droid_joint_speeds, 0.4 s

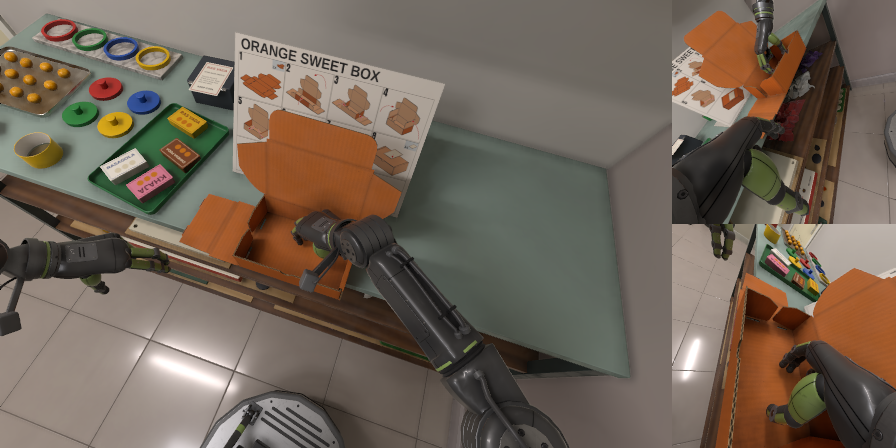R joints 97 0 -98 64 107 -50 -13, 523 158 887, 0 -1 -100, 30 96 -1, 57, tips 15 11 124, 23 83 125, 6 83 125, -10 40 66, -21 39 60. L joints 45 123 -65 121 143 -38 -61, 291 432 886, 6 -5 -100, -81 58 -8, 96, tips 15 12 123, 24 -106 124, 6 -106 126, -10 -40 66, -21 -39 59. Torso joints 309. Base. Camera 299 24 1510, 43 18 -89, 49 -87 6

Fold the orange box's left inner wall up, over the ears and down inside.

[-0.07, -0.01, -0.03, -0.02, -0.03, 0.05, -0.01, 0.40, 0.000, 0.000, 0.000, 0.000, 0.000, 0.000, 0.000, 0.000, 0.000, 0.000, 0.000, 0.000, 0.000, 0.000, 0.000, 0.00, -0.01, 0.00, -0.01, 0.00, 0.00, 0.00, 0.00, 0.000, 0.000, 0.000, 0.000, 0.000, 0.000, 0.000, 0.000, 0.000, 0.000, 0.000, 0.000, 0.000, 0.000, 0.000, 0.002, 0.000, 0.000, 0.000]
